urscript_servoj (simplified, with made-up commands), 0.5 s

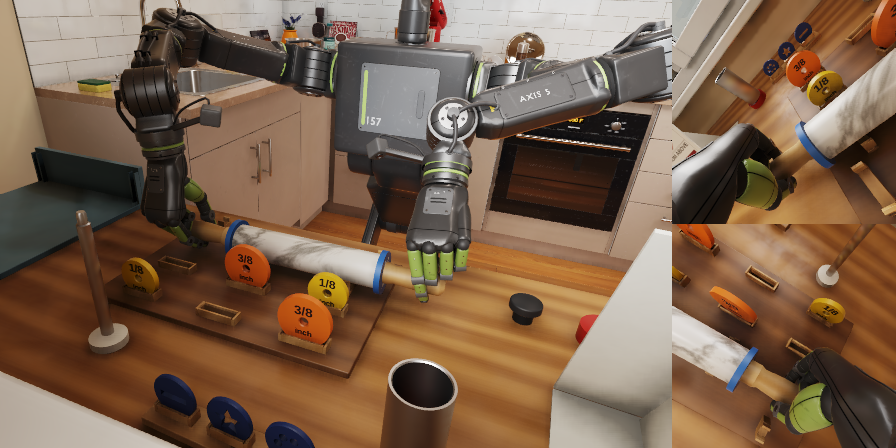R joints 108 35 -116 76 115 -74 39, 520 -183 39, -59 16 -79, 81 2 -59, 3, tips 18 38 123, 16 66 125, 7 46 62, -10 43 56, -22 42 51. L joints 113 39 -119 112 61 -68 80, 520 172 34, 1 13 -99, -100 -3 -2, 1, tips 16 -38 124, 16 -62 125, 6 -45 63, -11 -43 56, -22 -42 51. Torso joints 328. Camera 1047 240 378, -84 -32 -44, -38 93 4
right: servoj([1.8891, 0.6108, -2.0166, 1.3248, 2.0005, -1.2910, 0.6815])
right: rq_move(247)
right: set_thumb([0.018, 0.038, 0.123])
right: set_index([0.016, 0.066, 0.125])
right: set_middle([0.007, 0.046, 0.062])
right: set_ring([-0.010, 0.043, 0.056])
right: set_little([-0.022, 0.042, 0.051])
left: servoj([1.9800, 0.6850, -2.0717, 1.9592, 1.0647, -1.1831, 1.4043])
left: rq_move(253)
left: set_thumb([0.016, -0.038, 0.124])
left: set_index([0.016, -0.062, 0.125])
left: set_middle([0.006, -0.045, 0.063])
left: set_ring([-0.011, -0.043, 0.056])
left: set_little([-0.022, -0.042, 0.051])
set_torso([0.328])

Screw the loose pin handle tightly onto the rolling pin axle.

right: servoj([1.9530, 0.6992, -2.0527, 1.5352, 1.8431, -1.1070, 0.8142])
right: rq_move(176)
right: set_thumb([0.016, 0.019, 0.125])
right: set_index([0.015, 0.082, 0.125])
right: set_middle([0.006, 0.045, 0.070])
right: set_ring([-0.010, 0.041, 0.061])
right: set_little([-0.021, 0.039, 0.057])
left: servoj([1.9761, 0.6241, -2.0415, 1.7399, 1.4255, -1.2097, 1.1037])
left: rq_move(169)
left: set_thumb([0.016, -0.017, 0.124])
left: set_index([0.015, -0.079, 0.125])
left: set_middle([0.006, -0.045, 0.070])
left: set_ring([-0.010, -0.042, 0.061])
left: set_little([-0.022, -0.040, 0.056])
